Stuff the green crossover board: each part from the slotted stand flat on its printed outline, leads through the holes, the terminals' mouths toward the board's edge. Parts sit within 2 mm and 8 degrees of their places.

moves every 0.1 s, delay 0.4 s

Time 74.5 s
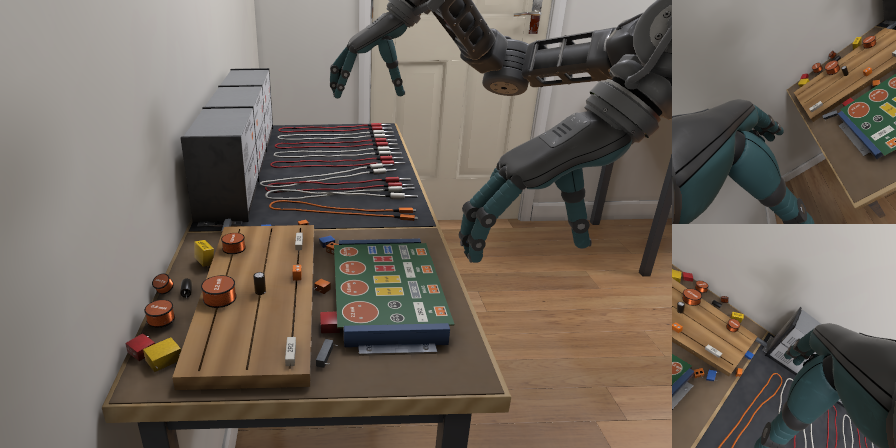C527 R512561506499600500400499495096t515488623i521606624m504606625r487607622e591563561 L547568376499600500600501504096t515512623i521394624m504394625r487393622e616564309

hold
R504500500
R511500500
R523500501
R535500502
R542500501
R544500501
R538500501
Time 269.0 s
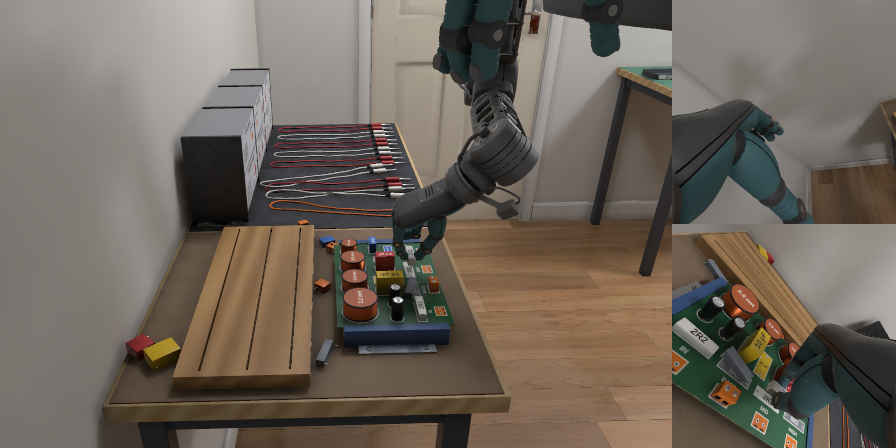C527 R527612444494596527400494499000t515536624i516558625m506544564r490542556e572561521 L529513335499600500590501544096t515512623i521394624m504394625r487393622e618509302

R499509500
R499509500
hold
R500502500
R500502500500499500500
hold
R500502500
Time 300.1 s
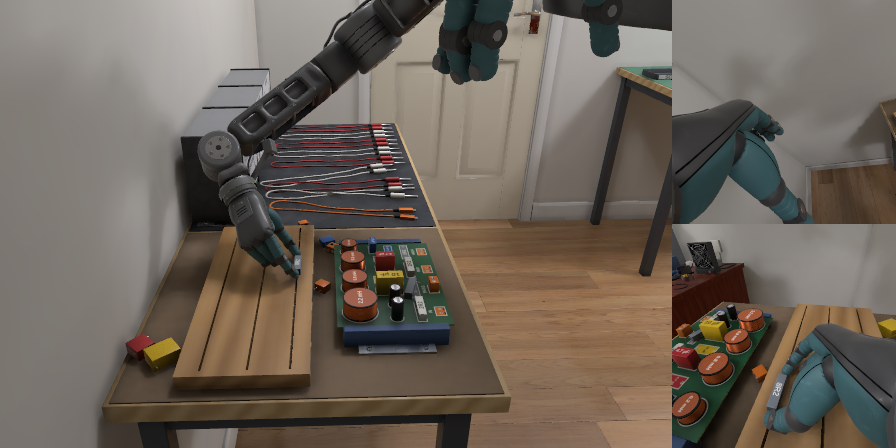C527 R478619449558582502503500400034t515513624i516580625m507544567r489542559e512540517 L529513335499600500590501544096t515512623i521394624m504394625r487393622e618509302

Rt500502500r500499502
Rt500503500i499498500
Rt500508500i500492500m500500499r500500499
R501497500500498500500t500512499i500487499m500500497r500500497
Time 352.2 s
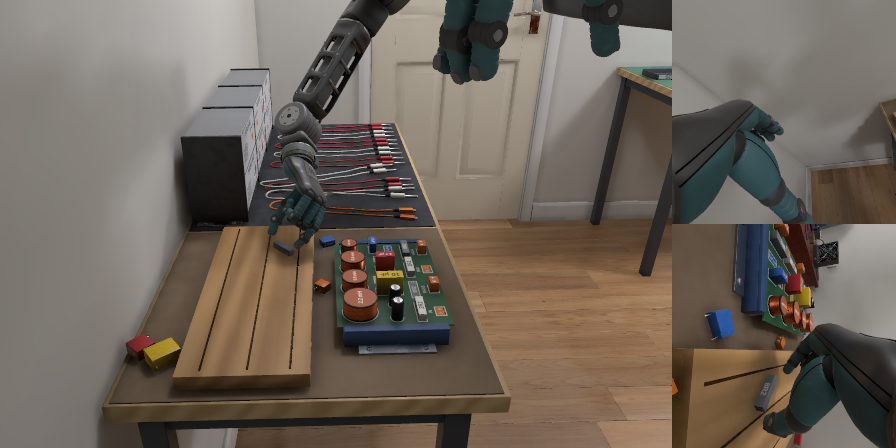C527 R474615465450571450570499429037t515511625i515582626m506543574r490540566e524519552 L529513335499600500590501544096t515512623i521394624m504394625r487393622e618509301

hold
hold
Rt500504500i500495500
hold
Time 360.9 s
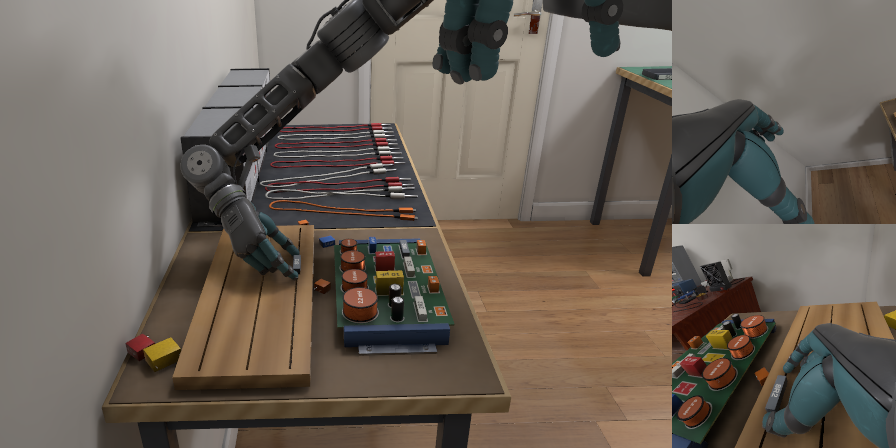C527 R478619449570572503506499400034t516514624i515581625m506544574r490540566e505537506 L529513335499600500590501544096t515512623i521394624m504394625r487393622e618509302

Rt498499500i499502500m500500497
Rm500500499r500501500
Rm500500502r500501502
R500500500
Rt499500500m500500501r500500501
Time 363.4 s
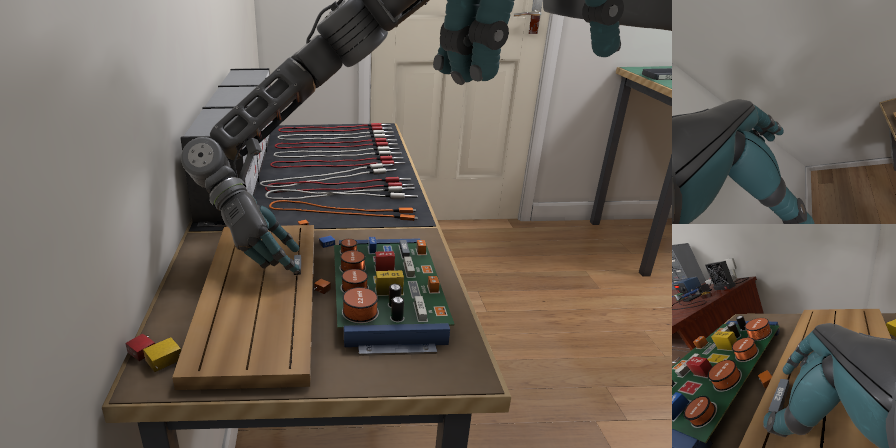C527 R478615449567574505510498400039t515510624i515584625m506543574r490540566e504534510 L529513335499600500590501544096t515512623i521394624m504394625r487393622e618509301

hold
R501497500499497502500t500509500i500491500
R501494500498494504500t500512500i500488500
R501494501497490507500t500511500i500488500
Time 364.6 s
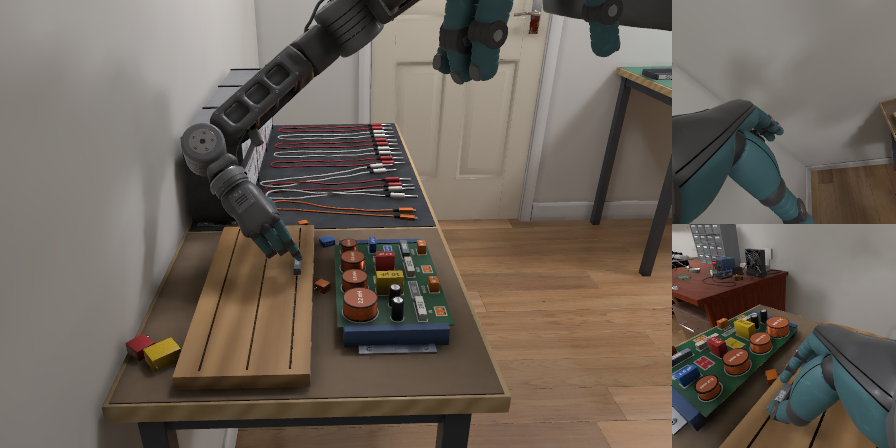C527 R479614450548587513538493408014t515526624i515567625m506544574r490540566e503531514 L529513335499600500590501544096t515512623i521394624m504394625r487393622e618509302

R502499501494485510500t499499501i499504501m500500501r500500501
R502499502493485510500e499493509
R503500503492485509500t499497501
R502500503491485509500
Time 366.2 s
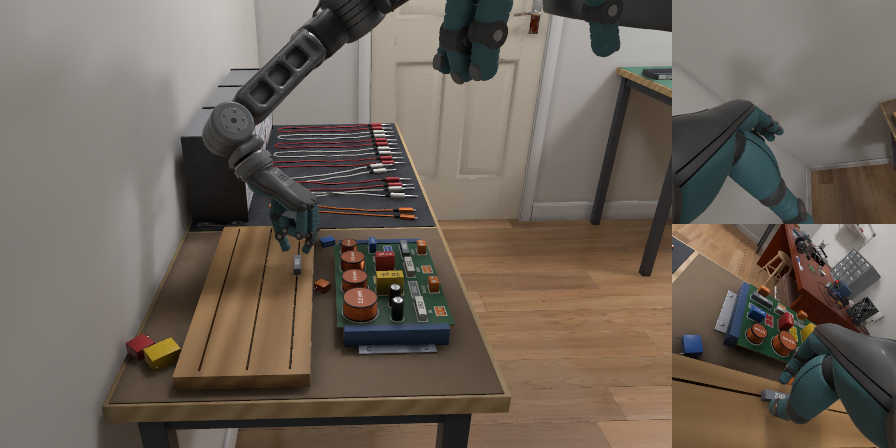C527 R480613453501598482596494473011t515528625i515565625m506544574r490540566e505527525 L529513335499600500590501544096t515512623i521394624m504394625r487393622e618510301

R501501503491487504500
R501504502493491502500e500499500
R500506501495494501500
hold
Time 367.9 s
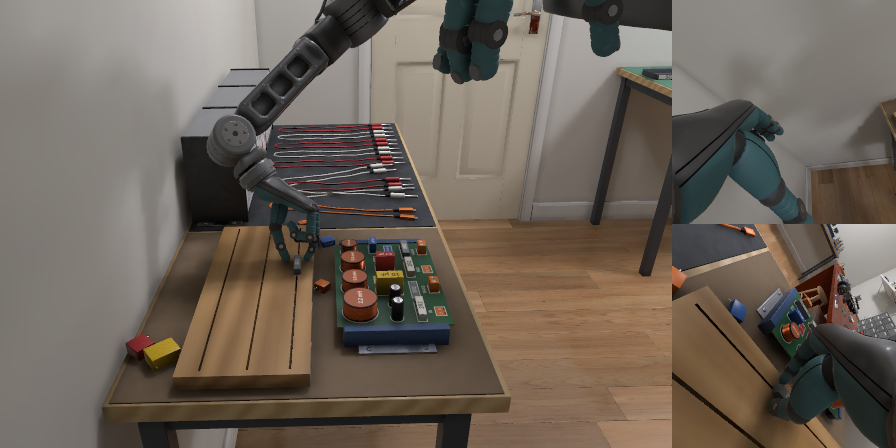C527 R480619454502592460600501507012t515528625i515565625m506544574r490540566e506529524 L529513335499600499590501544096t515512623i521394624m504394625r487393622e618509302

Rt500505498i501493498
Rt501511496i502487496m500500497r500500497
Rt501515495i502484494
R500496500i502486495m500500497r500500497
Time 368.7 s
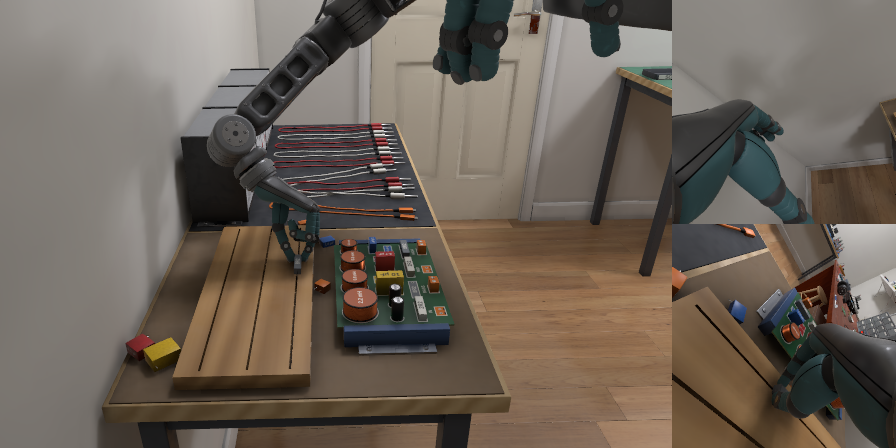C527 R480619454502592460600501507000t515537624i516559625m506544571r490540563e506529525 L529513335499600500590501544096t515512623i521394624m504394625r487393622e618509302

Rm500500497
Rm500500497
Rr500501499
R500500500
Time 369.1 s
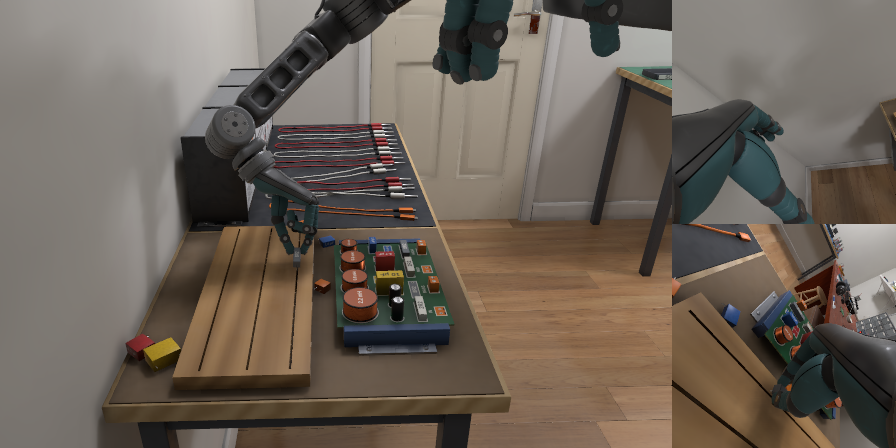C527 R480615454502592460600501507000t515537624i516559626m507544568r490541559e506527526 L529513335499600500590501544096t515512623i521394624m504394625r487393622e618509301

R500495500
R501488500
R507481497
R518479493499500499500
R532483487
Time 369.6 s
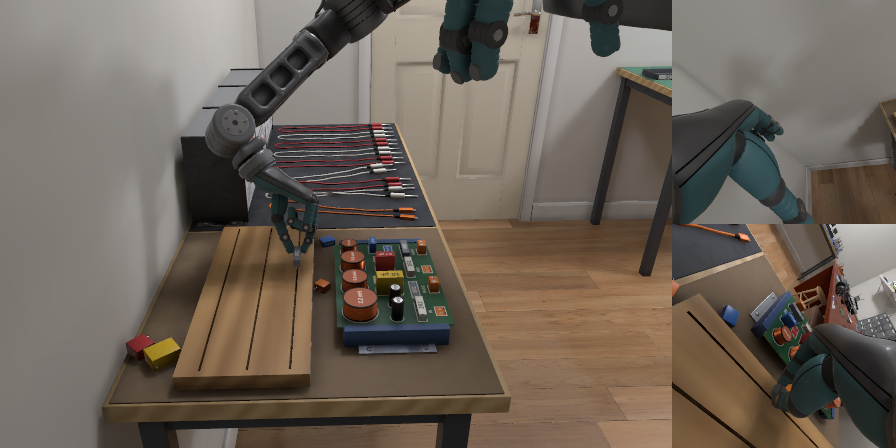C527 R480614454502592460600501507000t515536624i516559625m507544565r490542558e506527527 L529513335499600500590501544096t515512623i521394624m504394625r487393622e618509302

R543490483499500498500
R548494481e505498509
R550496480500501498500e505499507
R549496481e505501505
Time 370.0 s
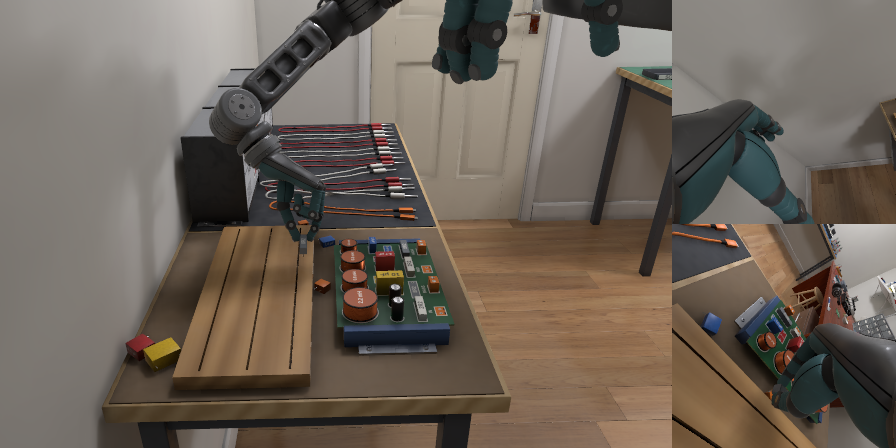C527 R486607452502591460600501507000t515536624i516559625m507544565r490542557e507524531 L529513335499600500590501544096t515512623i521394624m504394625r487393622e618509301

R550497480499501498500e505504503
R550498480
R549500481
R539508485499500499500
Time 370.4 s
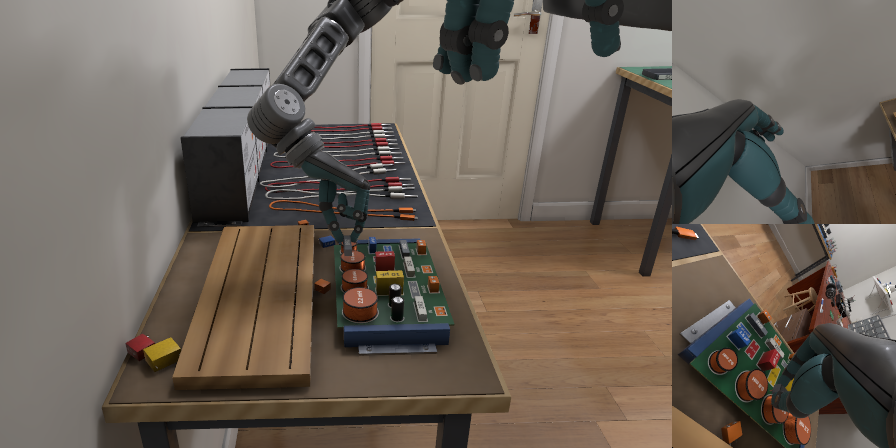C527 R506605444503591460600499506000t515536624i516559625m507544565r490542557e509524534 L529513335499600500590501544096t515512623i521394624m504394625r487393622e618509302

R523521491
R509526497
R503522499
R501514500
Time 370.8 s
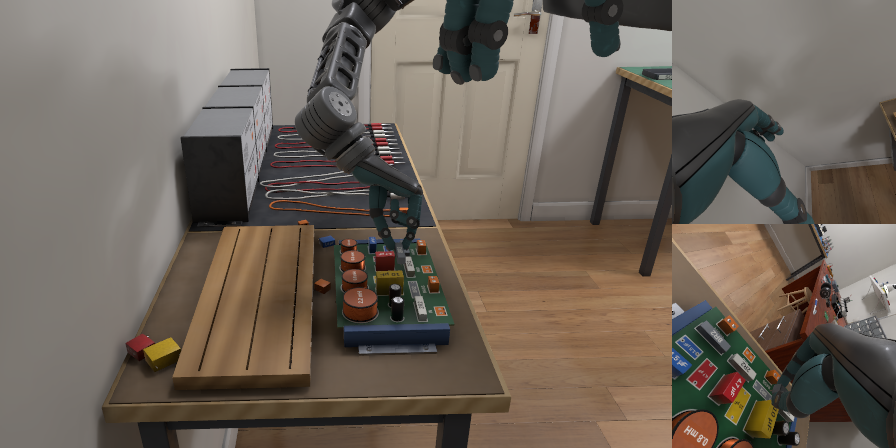C527 R525605437504591459600498505000t515536624i516559625m507544565r490542557e511528534 L529513335499600500590501544096t515512623i521394624m504394625r487393622e618509302

R499508500
R499504501
hold
hold
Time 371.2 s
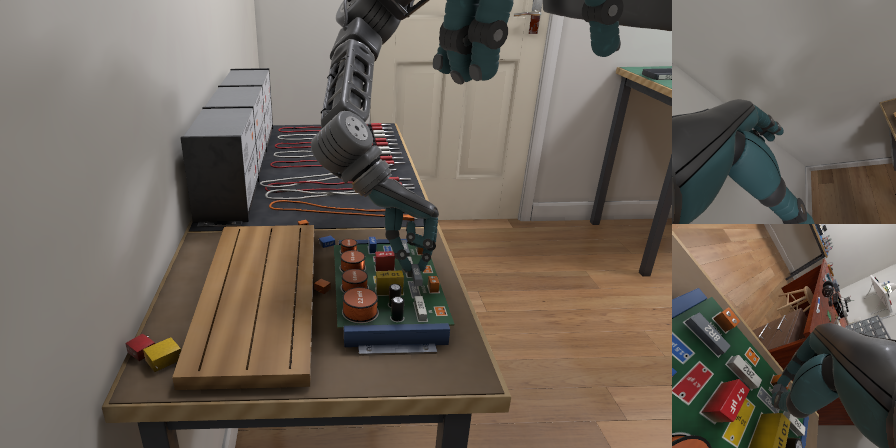C527 R528614436505591458600497505000t515536624i516559625m507544565r490542557e513532531 L529513335499600499590501544096t515512623i521394624m504394625r487393622e618509302

hold
R500500500500500499500
R499501500500501499500
R499502500
R500502500
R501502500
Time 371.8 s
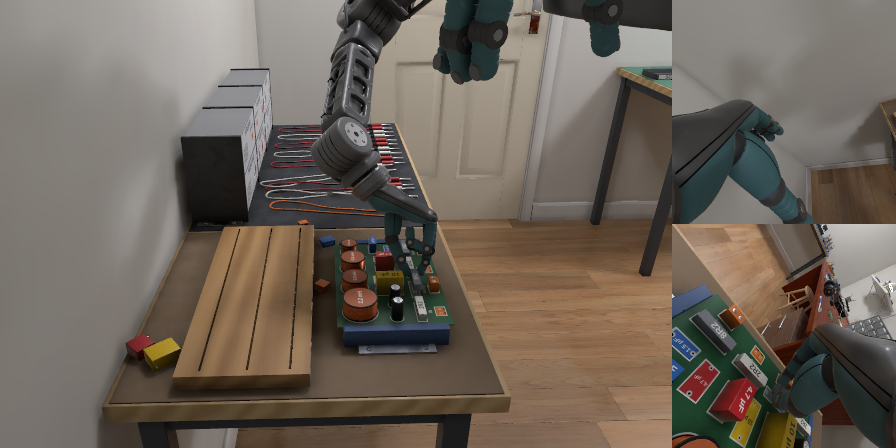C527 R527615436505591458600497505000t515536624i516559625m507544565r490542557e513532531 L529513335499600500590501544096t515512623i521394624m504394625r487393622e618509302

R500502500
R500502500
R500502500
R500502500
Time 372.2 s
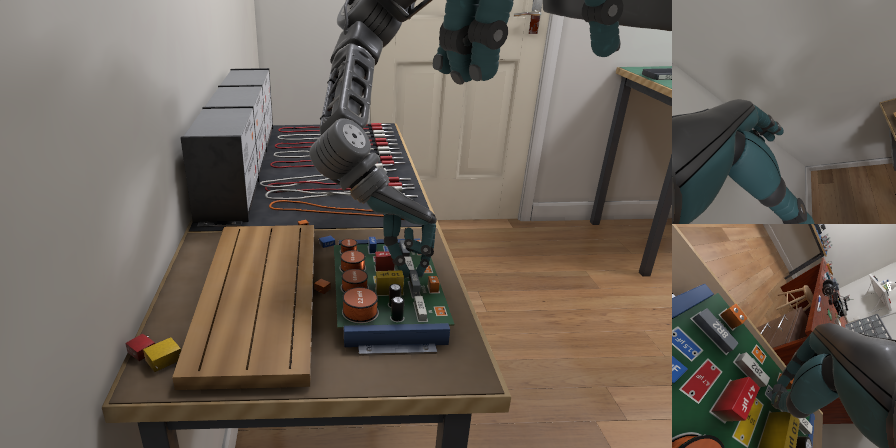C527 R527615436505591458600496504000t515536624i516559625m507544565r490542557e513533531 L529513335499600500590501544096t515512623i521394624m504394625r487393622e618509302

R500502500
hold
hold
hold
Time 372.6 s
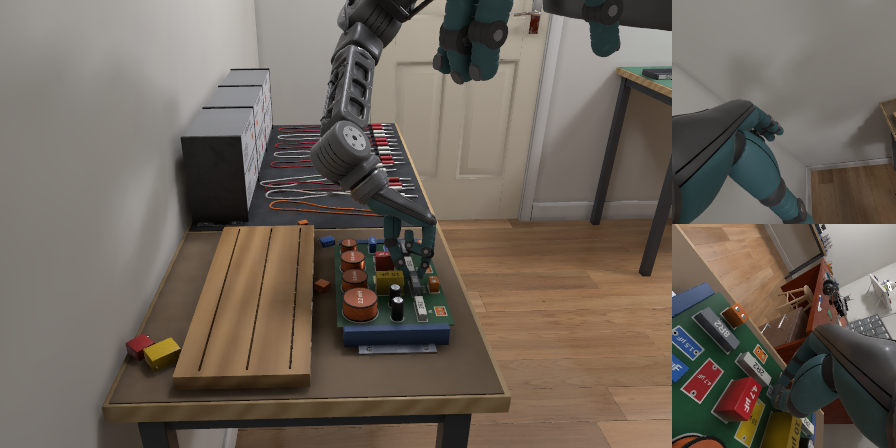C527 R527616436505591458600496504000t515536624i516559625m507544565r490542557e513533530 L529513335499600500590501544096t515512623i521394624m504394625r487393622e618509301

R500502500
R500504500
R500504500
R500503500t501505499i501495499
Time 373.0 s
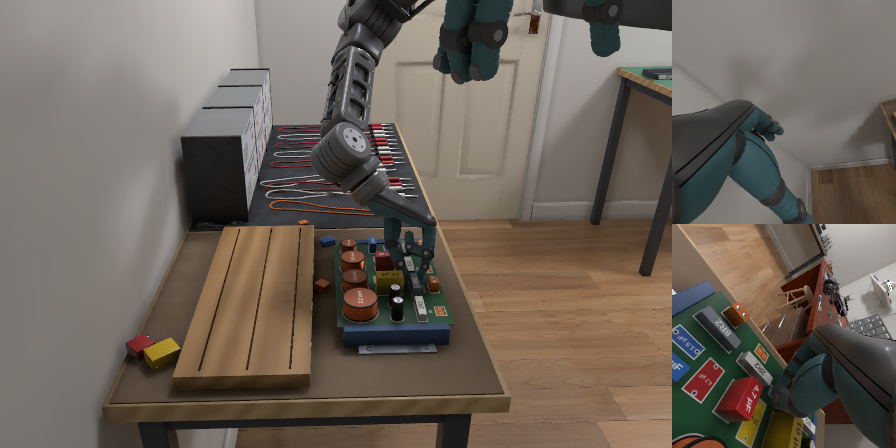C527 R527617436505591458600496504000t515536624i516559625m507544565r490542557e513533530 L529513335499600500590501544096t515512623i521394624m504394625r487393622e618509301

Rt500502500i500498500
Rt501498500i500501500
Rt501496500i500503499
Rt501495500i500503499
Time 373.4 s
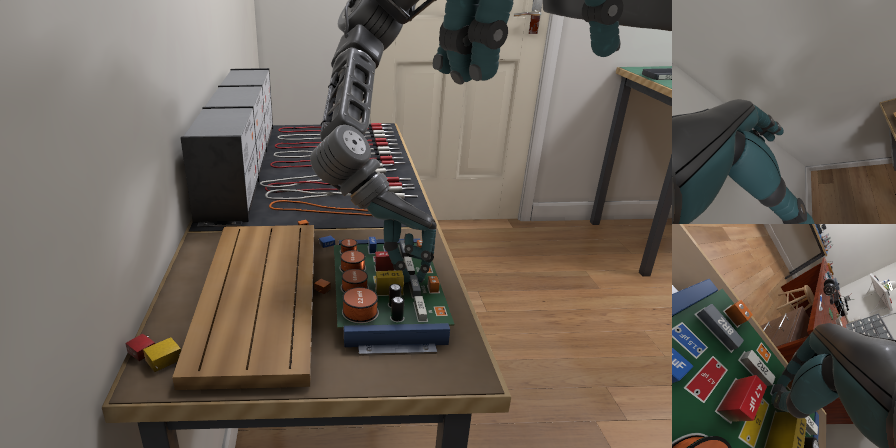C527 R527618436505591458600496504000t515537624i516560625m507544565r490542557e513534530 L529513335499600500590501544096t515512623i521394624m504394625r487393622e618509302

hold
Rt501495501
Rt501495501
Rt501494501
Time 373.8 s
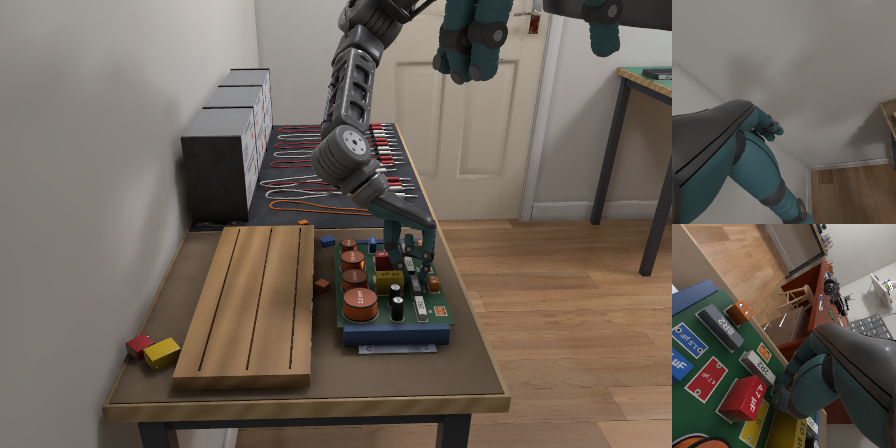C527 R527618436505591458600496504002t515536623i516562625m507544565r490542557e513534530 L529513335499600500590501544096t515512623i521394624m504394625r487393622e618509302

Ri500499500
Rt502494501
Rt502494502
R499496500
R499487500t502494502
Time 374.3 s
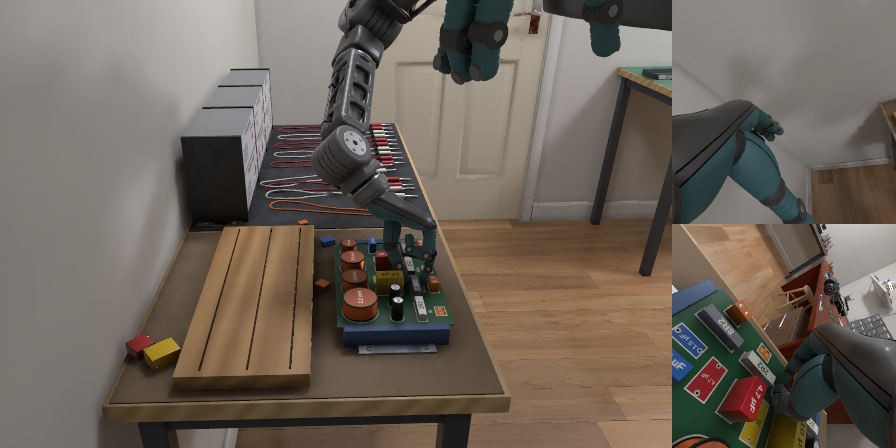C527 R527618436505591458600496504005t514534623i516564625m507544565r490542557e513534530 L529513335499600500590501544096t515512623i521394624m504394625r487393622e618509301

R496478503502502499500m500500501r500500501
R492474509504506498500t499501500i499501501m500501504r500499504
R487479515506511496500t499498499i499505500m500500504r500499505
R483489520508515495500r500499505
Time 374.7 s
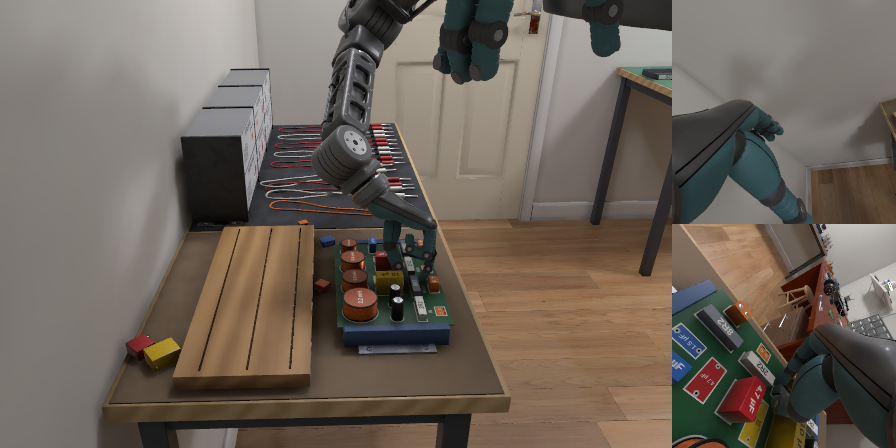C527 R527617436505591458600496504009t516529625i516563625m507544565r490542557e513533531 L529513335499600500590501544096t515512623i521394624m504394625r487393622e618509302

R482497522510517494500m500500502r500499504
R481500523510518494500m500500502r500499503
R480501523510518494500
R480501523510517495500m499500502r500500501
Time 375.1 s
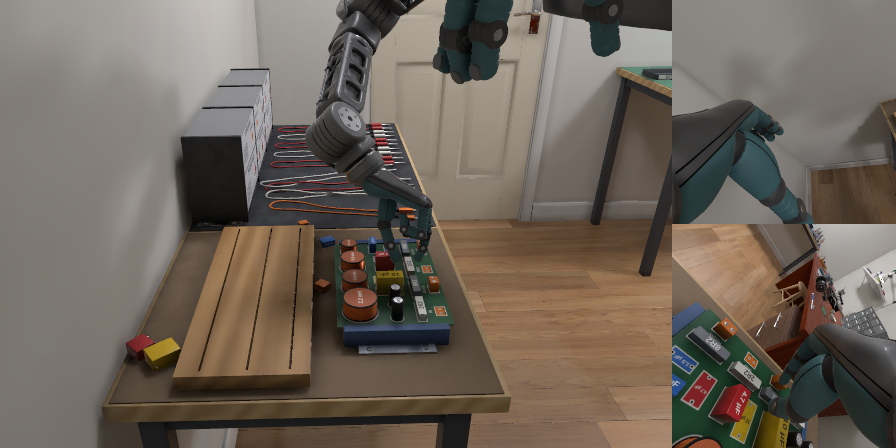C527 R523608440504593463600493494013t515527624i515566625m507544568r490541562e513527536 L529513335499600500590501544096t515512623i521394624m504394625r487393622e618509301

R480500523510517495500m499500502e500486510
R480500523510517495500m500500502
R479500523510518495500m500500502
R480500523510518494500m500500502
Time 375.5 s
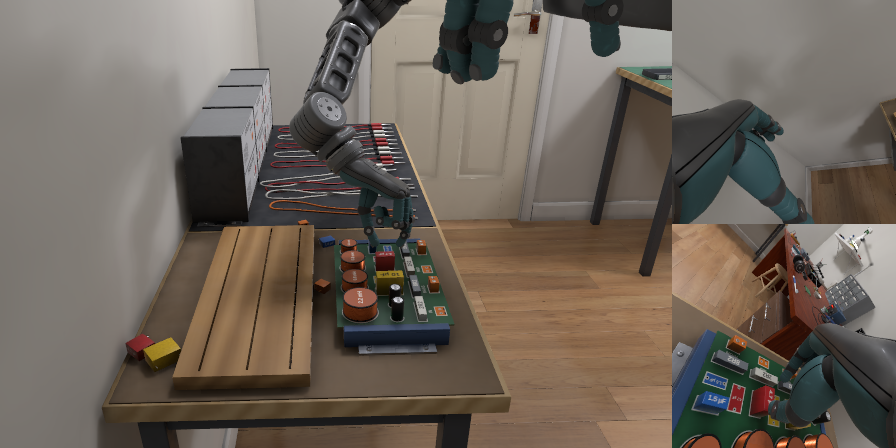C527 R516608450504597476594488468015t515526624i515568625m507544570r490540565e514522541 L529513335499600500590501544096t515512623i521394624m504394625r487393622e618509301

R480500523510517494500m500500502
R480501523510517495500
R480501523510517495500
R480500524510517495500
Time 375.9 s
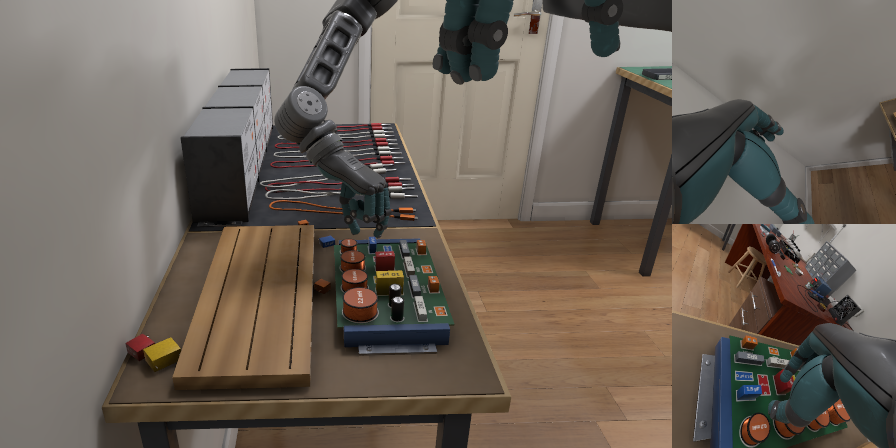C527 R507608460507599488582488444015t515526624i515568625m506544573r490540566e515517545 L529513335499600500590501544096t515512623i521394624m504394625r488393622e618509301

R479501524510517494500
R479501523510517495500
R483510519509515495500
R488523514506510497500
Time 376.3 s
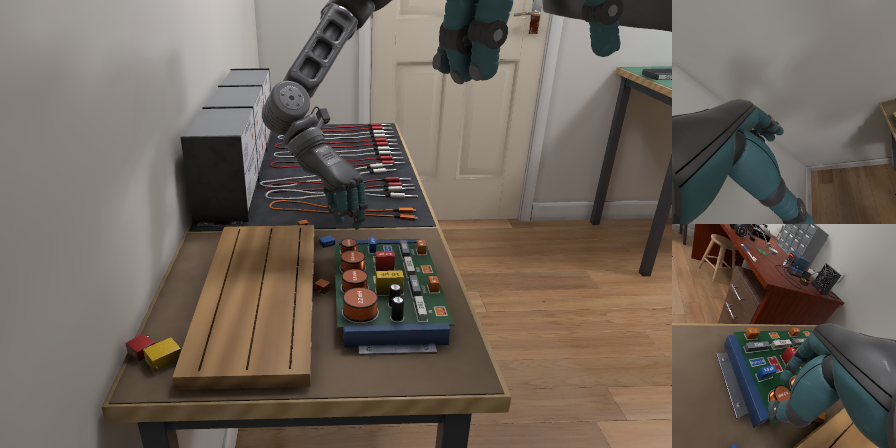C527 R500609469514599500566491425015t515526624i515568625m506543574r490540566e515514548 L529513335499600500590501544096t515512623i521394624m504394625r487393622e618509301

R495531507503505498500
R499527502
R500517500
hold
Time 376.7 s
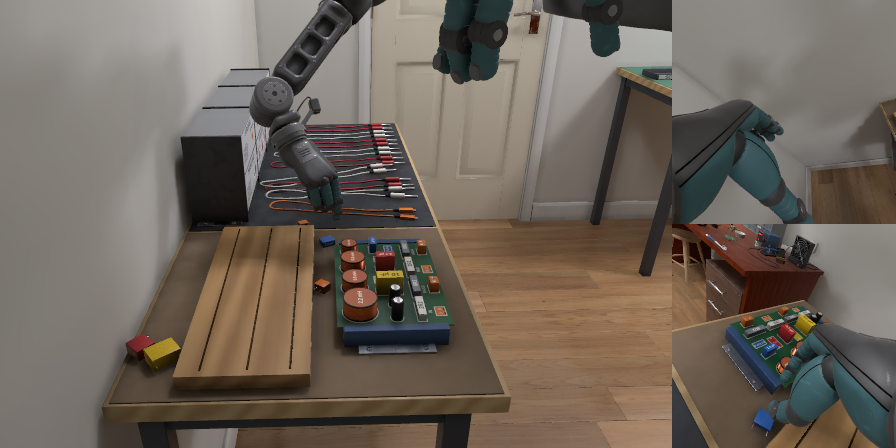C527 R492611478522597509547497412015t515526624i515568625m506543574r490540566e515515547 L529513335499600500590501544096t515512623i521394624m504394625r487393622e618509301

hold
hold
R500504500
R500509500500501501500
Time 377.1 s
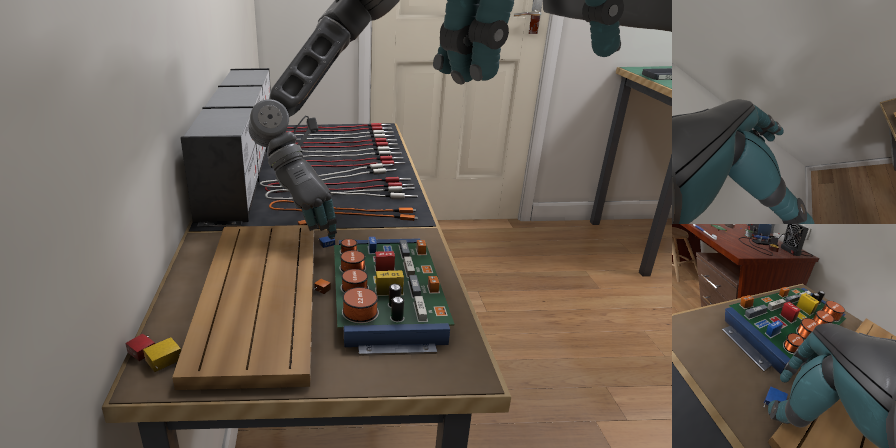C527 R491620479523597509544498410015t515526624i515568625m506543574r490540566e515520544 L529513335499600499590501544096t515512623i521394624m504394625r487393622e618509302

R500511500e498503496
R500509500
R499505500
hold
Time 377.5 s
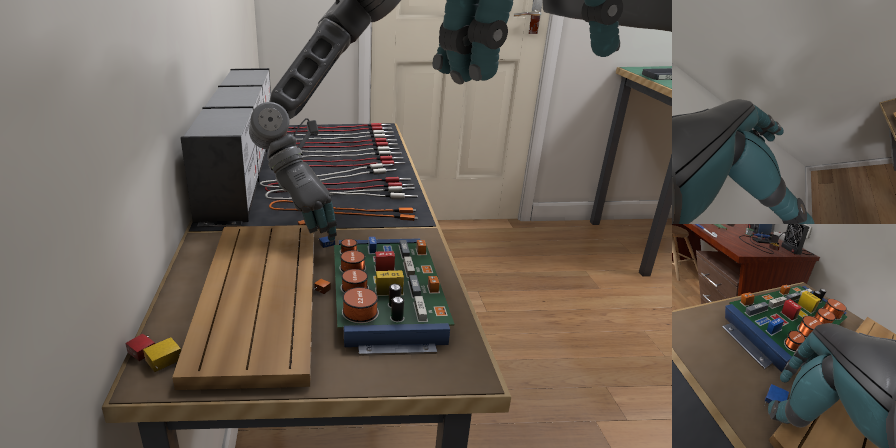C527 R491622479523597509544498410015t515526624i515568625m506543574r490540566e515520544 L529513335499600500590501544096t515512623i521394624m504394625r488393622e618509302

hold
R500500500t500504500i500496500
hold
Ri500496500
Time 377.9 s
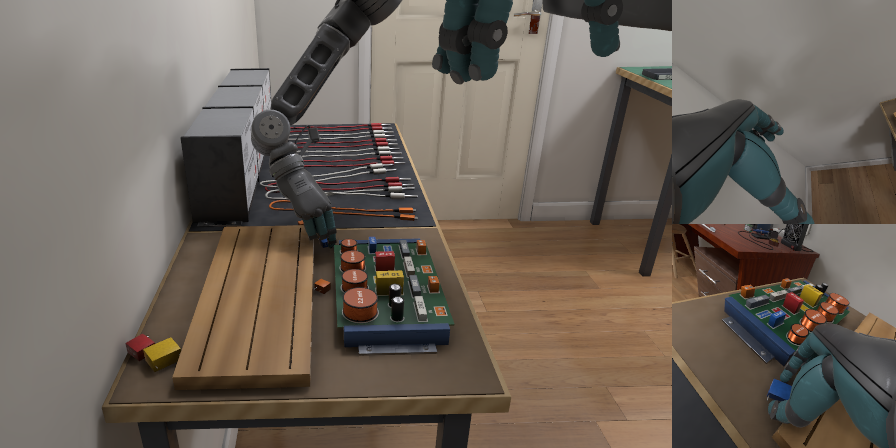C527 R491625479522597509544498410015t515526624i515568625m506543574r490540566e515521543 L529513335499600500590501544096t515512623i521394624m504394625r487393622e618509302

Rt500503500i501496500
Rt500503500i501496500
Rt500501500i500499500
Rt500503499i500496499m500500499
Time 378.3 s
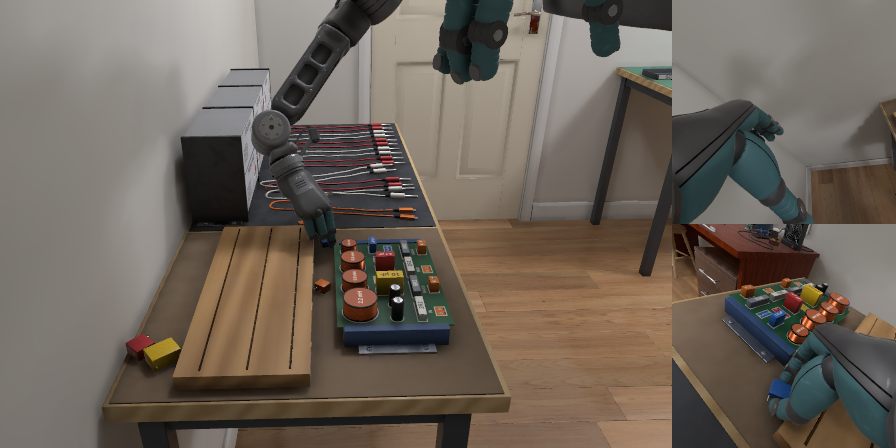C527 R491625479522597509544499410010t515529624i515565625m506543574r490540566e515521543 L529513335499600500590501544096t515512623i521394624m504394625r487393622e618509302

Rt501509497i501491497m500500497r500500497
R500499500t501513496i502487496
R500495500m500500497r500500497
R500490500i502487496m500500497r500500497
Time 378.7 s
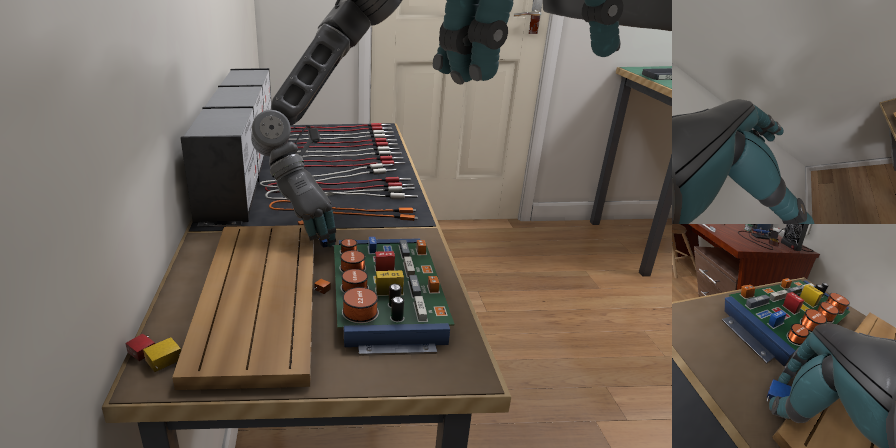C527 R491625479522597509544499410008t515530624i515563625m506544574r490540566e515521543 L529513335499600500590501544096t515512623i521394624m504394625r487393622e618509301

R500488500t501512497m500500497
R500490500m500500497r500500497
Rm500500497r500501497
R500498500
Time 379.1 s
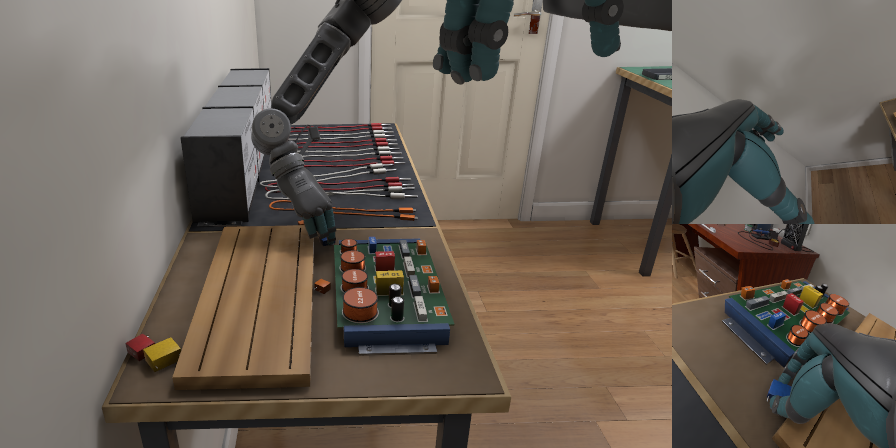C527 R491623479522597509544499410006t515532624i516562625m507544570r490540562e515520544 L529513335499600500590501544096t515512623i521394624m504394625r487393622e618509302

Rt501513496m500500497r500501498
hold
Rm500500497r500501498
R498496498500499500500
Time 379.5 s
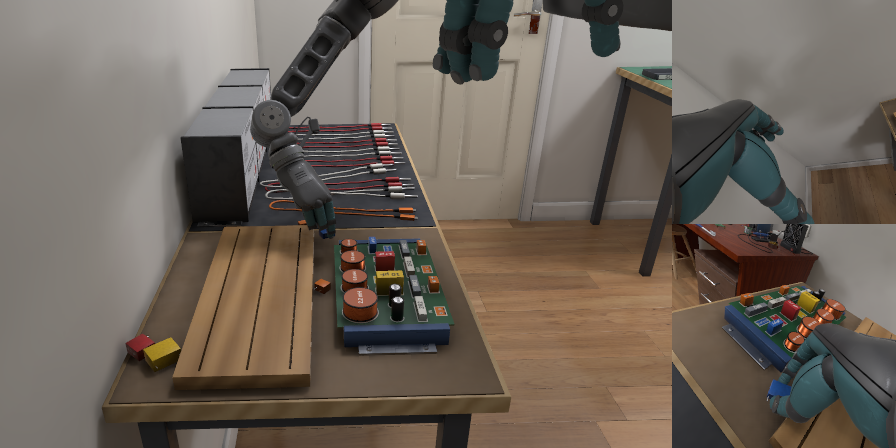C527 R491620479522597509544499410006t515531624i516561625m507544567r490541558e515518545 L529513335499600500590501544096t515512623i521394624m504394625r487393622e618509301

R495489496500496500500
R490486492500493500500
R485490487500489500500
R481496482501485499500
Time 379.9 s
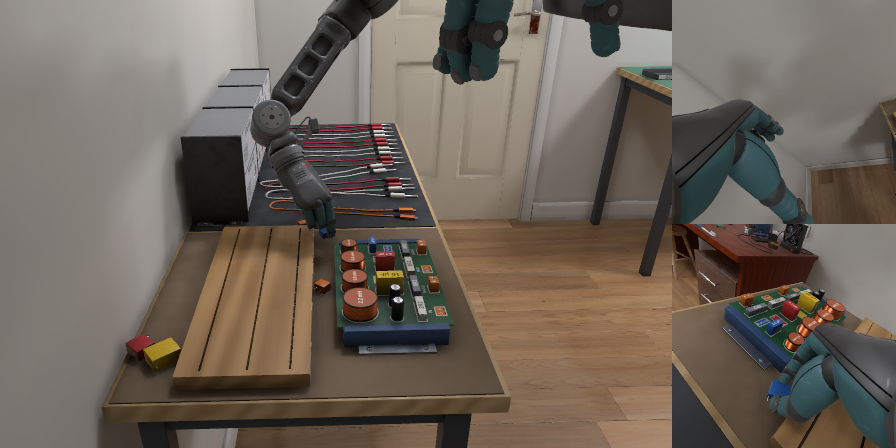C527 R491620479522597509544499410006t515532624i516562625m507544563r490542556e515518545 L529513335499600500590501544096t515512623i521394624m504394625r487393622e618509301

R478499480501483499500
R476499480501482499500
R477499481501482500500
R478500481501483500500
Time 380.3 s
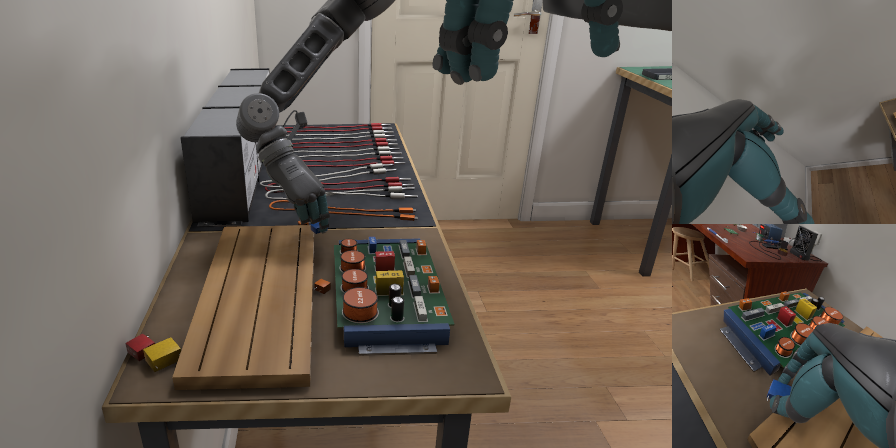C527 R486616475521597513557499418006t515532624i516562625m507544563r490542556e511521539 L529513335499600499590501544096t515512623i521394624m504394625r487393622e618509301

R481500483501486500500
R486502487500489500500
R491506492500493500500
R495509497500496500500
